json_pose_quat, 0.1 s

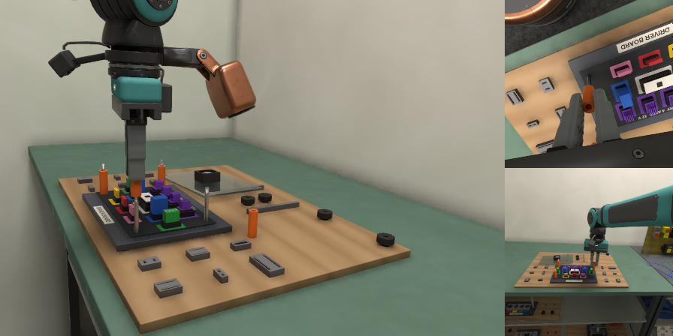R 392 298 118, 0 1 -100, -17 98 1, 13. Camera 411 -262 256, 24 94 -23, 97 -23 5
{"arm": {"position": [0.392, 0.298, 0.118], "rotation": [0.002, 0.087, -0.996, -0.003], "gripper": 0.013}}

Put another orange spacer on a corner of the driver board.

{"arm": {"position": [0.392, 0.298, 0.100], "rotation": [0.002, 0.087, -0.996, -0.004], "gripper": 0.009}}
